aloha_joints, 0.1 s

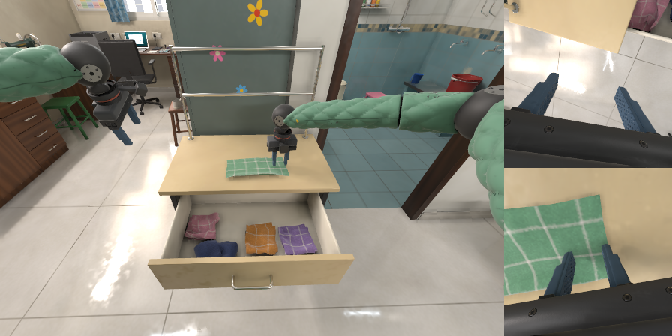R joints 96 33 -109 93 -87 74 -127, 833 -116 828, 0 -1 -100, 11 -99 1, 38. L joints 118 68 -109 120 88 -80 -37, 704 372 1050, 30 1 -96, -95 -3 -30, 78. Torso joints 592. Base. Head 0 39. Camera 149 3 1361, 77 0 -64, 0 -100 0
[2.061, 1.182, -1.911, 2.094, 1.536, -1.396, -0.638, 0.71, 1.674, 0.575, -1.902, 1.625, -1.511, 1.297, -2.222, 0.34, 0.592, 0.000, 0.000, 0.000, 0.002, 0.680]

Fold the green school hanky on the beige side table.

[2.061, 1.182, -1.911, 2.094, 1.536, -1.396, -0.638, 0.71, 1.665, 0.574, -1.904, 1.623, -1.519, 1.288, -2.221, 0.34, 0.592, 0.000, 0.000, 0.000, 0.002, 0.680]
